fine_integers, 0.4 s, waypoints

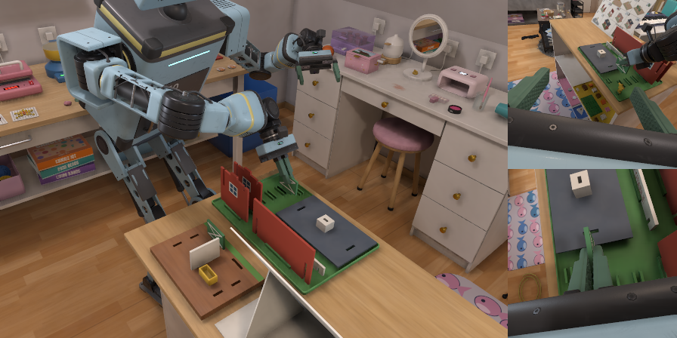R 556 -8 848, 62 -18 -76, -28 -96 0, 5. L 443 320 1023, 65 -69 -31, -75 -66 -9, 110. Base. Camera 1041 -848 1551, -48 66 -57, 79 61 4
55555,-822,84793,28356,-3982,10359,508,44304,32024,102261,20241,-9930,15230,11000,0,0,0

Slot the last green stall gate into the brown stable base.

62937,-11809,91564,28421,-3901,10461,8,44331,32015,102209,20247,-9930,15223,11000,-5,0,0
